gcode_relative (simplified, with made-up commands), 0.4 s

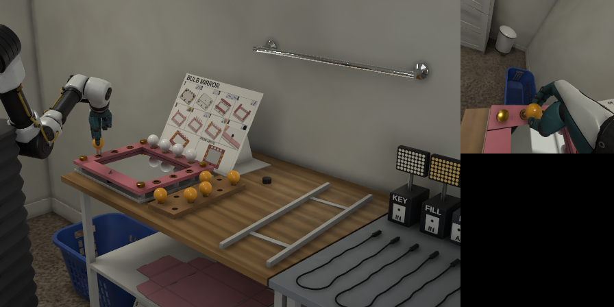R 557 -137 102, -1 -1 -100, 87 50 -1, 27, tips 15 24 124, 24 65 125, 7 68 125, -10 43 55, -22 42 50. Base. Camera -1273 -1165 779, 90 27 -34, 29 -96 -1

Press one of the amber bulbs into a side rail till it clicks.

G91 G1 X-2.4 Y2.7 Z-8.5 A0.0 B0.0 C0.0 S11.9
